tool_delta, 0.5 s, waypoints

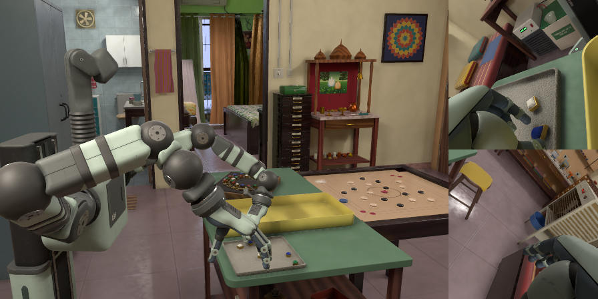R 22 361 655, 0 100 1, 100 0 -4, 81, tips 13 -10 103, 18 89 104, 3 90 105, -11 90 102. L 78 571 1156, 1 100 0, 55 0 83, 13, tips 13 -21 104, 13 -58 105, 5 -36 62, -8 -34 55. Base. Camera 595, 0 23 97, 100 1 0

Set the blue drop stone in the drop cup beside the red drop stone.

R500500500 L499502506500500501498t500497500i500503500m500501500r500500500 B500500500
